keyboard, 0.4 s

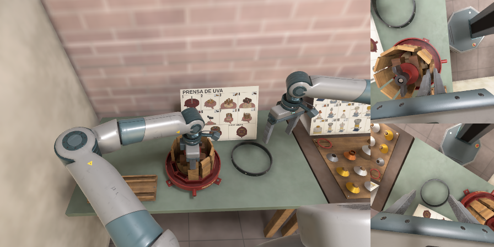R 358 676 575, 0 100 0, -93 0 -38, 108. L -3 737 480, -1 100 0, 2 0 -100, 9. Base. Camera 925, -3 71 70, 100 5 0

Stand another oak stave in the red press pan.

L> f6 s1 x9
